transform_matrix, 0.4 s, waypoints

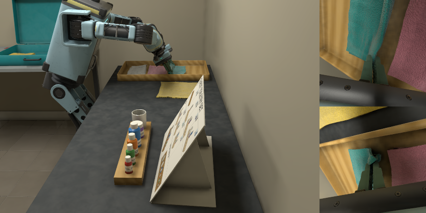R 538 -14 45, 48 -4 -88, -87 9 -48, 4. L 557 173 46, 49 -6 -87, -86 9 -50, 4. Base. Camera 424 -1897 624, 2 92 -40, 100 -3 -2
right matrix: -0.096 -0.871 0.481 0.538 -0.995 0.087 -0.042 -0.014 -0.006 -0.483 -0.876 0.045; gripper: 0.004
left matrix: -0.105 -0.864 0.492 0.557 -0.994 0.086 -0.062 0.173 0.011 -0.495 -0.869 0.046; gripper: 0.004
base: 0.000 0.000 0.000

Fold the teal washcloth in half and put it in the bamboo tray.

right matrix: -0.097 -0.861 0.499 0.528 -0.995 0.083 -0.049 -0.013 0.001 -0.502 -0.865 0.035; gripper: 0.001
left matrix: -0.105 -0.855 0.508 0.547 -0.994 0.085 -0.062 0.173 0.010 -0.511 -0.859 0.036; gripper: 0.003
